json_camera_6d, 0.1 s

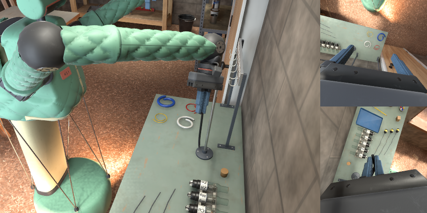R 136 11 914, -14 98 14, -91 -7 -42, 8. L -38 -451 1174, -3 79 61, 21 -59 78, 110. Camera 973, 3 -79 -61
{"right": {"position": [0.136, 0.011, 0.914], "rotation": [0.399, 0.189, -0.897, -0.906, -0.070, -0.417], "gripper": 0.008}, "left": {"position": [-0.038, -0.451, 1.174], "rotation": [-0.978, -0.153, 0.144, 0.207, -0.590, 0.780], "gripper": 0.110}}

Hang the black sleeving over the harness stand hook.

{"right": {"position": [0.126, 0.059, 0.937], "rotation": [0.391, 0.248, -0.887, -0.912, -0.030, -0.410], "gripper": 0.000}, "left": {"position": [-0.039, -0.451, 1.173], "rotation": [-0.978, -0.152, 0.145, 0.207, -0.591, 0.779], "gripper": 0.110}}
